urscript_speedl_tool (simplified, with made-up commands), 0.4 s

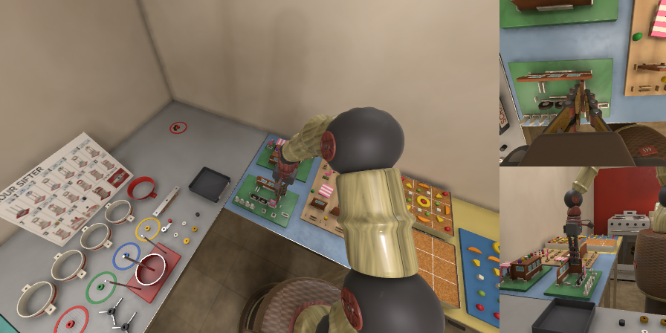R 144 840 465, 0 100 0, 89 0 -45, 6. Base. Camera 935, 0 81 59, 100 0 0

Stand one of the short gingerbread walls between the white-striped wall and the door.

speedl(in_tool([0.001, 0.000, 0.020, 0.00, 0.00, 0.00]), a=5)
rq_move(241)
set_base([0.000, 0.000, 0.000])
